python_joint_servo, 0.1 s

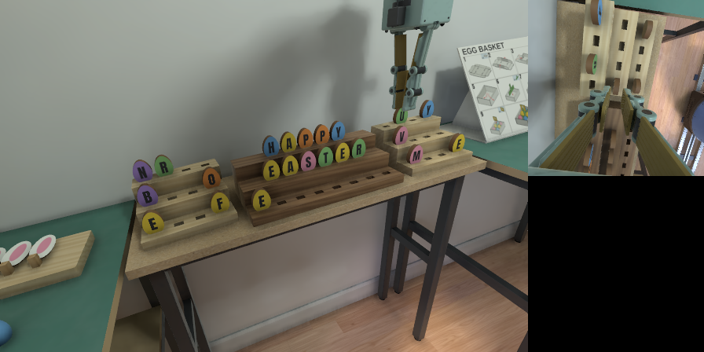R joints 19 50 76 0 54 71, 913 -309 976, 0 0 -100, -100 1 0, 21. Torso joints 143. Base. Camera 370 234 1144, 86 -24 -44, -32 -94 -11
arm.servo_j([0.337, 0.875, 1.321, 0.000, 0.944, 1.238])
arm.gripper.move(0.021)
torso.move(0.143)
base.move(0.000, 0.000, 0.000)

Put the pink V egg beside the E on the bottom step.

arm.servo_j([0.336, 0.875, 1.325, -0.001, 0.939, 1.241])
